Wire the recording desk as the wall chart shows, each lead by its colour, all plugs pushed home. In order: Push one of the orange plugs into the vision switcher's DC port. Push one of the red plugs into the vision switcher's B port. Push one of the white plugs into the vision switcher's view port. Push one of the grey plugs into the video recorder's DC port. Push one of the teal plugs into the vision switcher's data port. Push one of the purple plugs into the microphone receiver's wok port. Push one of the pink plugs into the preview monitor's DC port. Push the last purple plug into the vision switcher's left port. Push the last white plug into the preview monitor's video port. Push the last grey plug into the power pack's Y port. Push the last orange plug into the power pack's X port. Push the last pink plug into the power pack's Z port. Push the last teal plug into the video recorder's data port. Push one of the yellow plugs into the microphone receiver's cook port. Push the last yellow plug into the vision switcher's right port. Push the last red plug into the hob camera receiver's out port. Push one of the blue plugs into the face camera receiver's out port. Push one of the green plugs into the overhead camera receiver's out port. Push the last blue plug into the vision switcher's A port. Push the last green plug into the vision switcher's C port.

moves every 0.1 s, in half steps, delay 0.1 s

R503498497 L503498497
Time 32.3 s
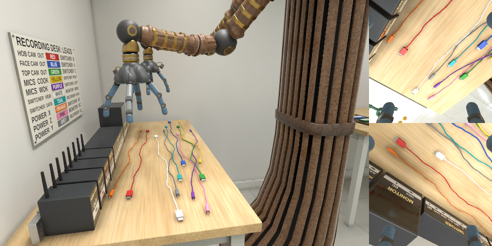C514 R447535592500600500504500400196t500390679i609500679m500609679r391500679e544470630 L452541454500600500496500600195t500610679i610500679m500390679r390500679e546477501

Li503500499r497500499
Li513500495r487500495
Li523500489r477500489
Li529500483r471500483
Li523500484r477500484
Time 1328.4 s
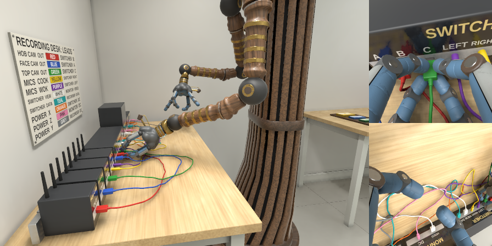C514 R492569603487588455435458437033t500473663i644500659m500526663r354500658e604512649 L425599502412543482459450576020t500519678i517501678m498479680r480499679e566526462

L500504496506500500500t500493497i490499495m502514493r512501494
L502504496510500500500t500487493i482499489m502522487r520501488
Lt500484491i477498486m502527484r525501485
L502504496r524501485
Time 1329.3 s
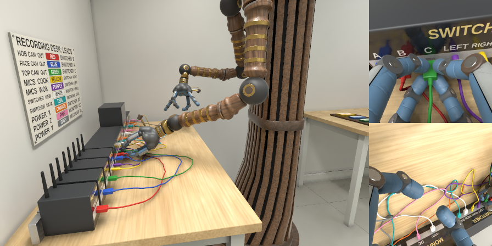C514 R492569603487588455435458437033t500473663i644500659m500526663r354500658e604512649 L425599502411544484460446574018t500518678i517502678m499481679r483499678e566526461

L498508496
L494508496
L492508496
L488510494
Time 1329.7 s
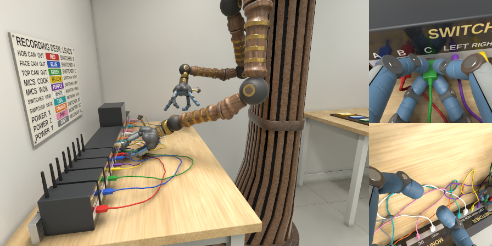C514 R492569603487588455435458437033t500473663i644500659m500526663r354500658e604512649 L425599502411543484460446574018t500518678i517501678m498481679r483498678e566526461

L486510494
L486510494
L484510494
L484510494
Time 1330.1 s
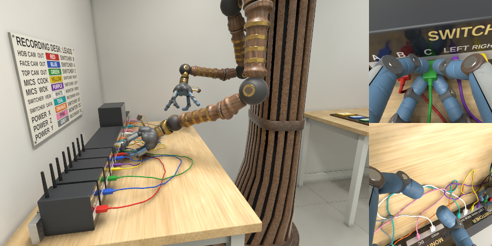C514 R492569603487588455435458437033t500473663i644500659m500526663r354500658e604512649 L423599502411543484460446574018t500518678i517501678m498480679r483498678e566526463

L490510494
hold
hold
L498504496t500488493i482499489m502522487r519502489
L506500498t500490495i485499492m502518490r515502491
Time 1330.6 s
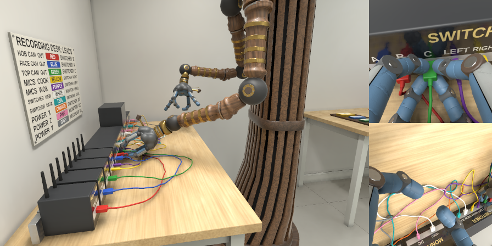C514 R493569603487588455435458437033t500473663i644500659m500526663r354500658e604512649 L423599502411543484460446574018t500518678i517501677m498480679r483498678e566526463

L506500500t500491496i487499493m502516492r513502493
L504500500t500492496i488499494m502515492r512502493
Lt500495497i493499496m502510494r507502495
R504498498 Lt500503499i503499499m502500497r498502498
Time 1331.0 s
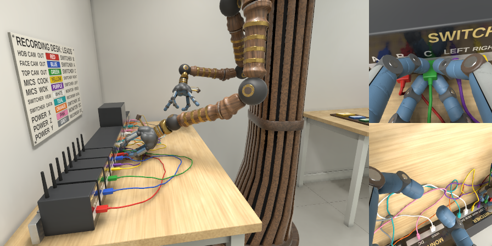C514 R492569603487588455435458437033t500473663i644500659m500526663r354500658e604512649 L423599502412544484460446574019t500519678i517501678m498480679r483498678e566526462

Lt500507501i509498501m502494500r492502501
L502500500t500507501i511498501m502493500r491501501
Lt500506501i510498502m501493501r492501502
Lt500502500i504500501m500495501r497500501
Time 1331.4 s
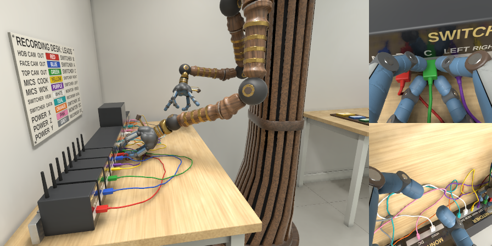C514 R492569603487588455435458437033t500473663i644500659m500526663r354500658e604512649 L423599502412544484459446574029t500525679i523500678m500476678r476500678e566526462

L504496500m500496501
L508494500i499500500
L514492500m499500500
L518488500m500502500
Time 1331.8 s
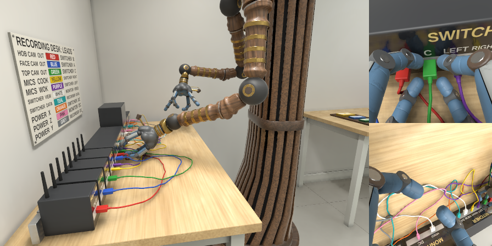C514 R492569603487588455435458437033t500473663i644500659m500526663r354500658e604512649 L424598502412545484459446574037t500527679i527500679m500471679r473500679e567526460

L524484501
L526484503
L518490500
hold
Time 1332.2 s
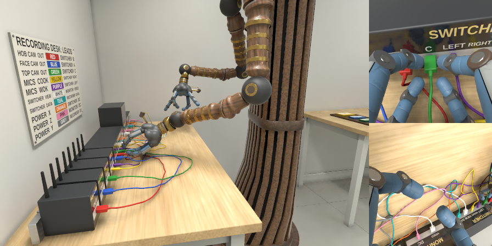C514 R492569603487588455435458437033t500473663i644500659m500526663r354500658e604512649 L429596503412545484459446574035t500527679i527500679m500473679r473500679e568525457

hold
hold
L514488502500500496500t500503500i503500500m500497500r497500500
L530474503502500492500e505492468
